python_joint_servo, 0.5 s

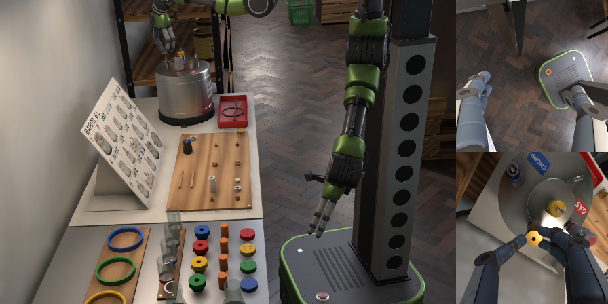R joints 26 22 81 -18 -71 -149, 576 -497 273, -4 6 -100, -55 83 7, 17, tips 0 -17 145, 12 18 146, -12 17 147. L joints 58 -5 64 15 -107 -8, 240 339 12, 21 -27 -94, -52 -84 12, 126, tips 0 75 145, 12 -74 147, -12 -74 147. Torso joints 817. Base. Camera 670 1498 868, -14 -87 -47, -98 19 -6
right.servo_j([0.461, 0.383, 1.406, -0.312, -1.242, -2.602])
right.gripper.move(0.017)
right.move_thumb(0.000, -0.017, 0.145)
right.move_index(0.012, 0.018, 0.146)
right.move_middle(-0.012, 0.017, 0.147)
left.servo_j([1.014, -0.083, 1.112, 0.261, -1.867, -0.139])
left.gripper.move(0.126)
left.move_thumb(0.000, 0.075, 0.145)
left.move_index(0.012, -0.074, 0.147)
left.move_middle(-0.012, -0.074, 0.147)
torso.move(0.817)
base.move(0.000, 0.000, 0.000)

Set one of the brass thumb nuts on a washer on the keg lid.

right.servo_j([0.462, 0.381, 1.375, -0.316, -1.211, -2.592])
right.gripper.move(0.002)
right.move_thumb(0.000, -0.004, 0.140)
right.move_index(0.012, 0.006, 0.142)
right.move_middle(-0.012, 0.005, 0.142)
